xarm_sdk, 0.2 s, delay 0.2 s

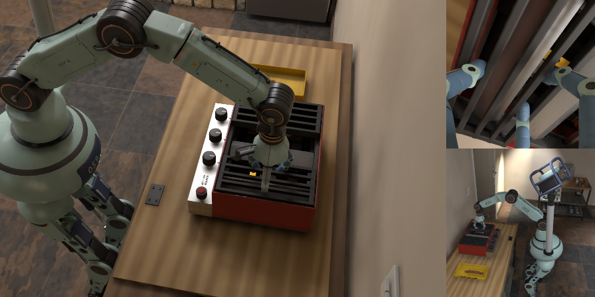R 607 -45 985, 0 0 -100, -1 100 0, 63, tips 0 -51 147, 28 19 145, -27 19 145. Base. Camera 634 -758 1954, -12 62 -77, 98 20 0
arm.set_servo_cartesian([606.6, -45.1, 985.3, -179.9, 0.2, -179.5])
arm.set_gripper_position(375)
arm.move_thumb(0.0, -51.1, 146.8)
arm.move_index(28.3, 19.2, 145.5)
arm.move_middle(-26.7, 19.0, 145.3)
base.move(0.0, 0.0, 0.0)

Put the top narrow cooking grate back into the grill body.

arm.set_servo_cartesian([606.1, -44.9, 979.1, -179.6, 0.2, -179.5])
arm.set_gripper_position(282)
arm.move_thumb(0.0, -14.0, 137.0)
arm.move_index(20.9, -5.5, 137.5)
arm.move_middle(-20.0, -5.6, 137.7)
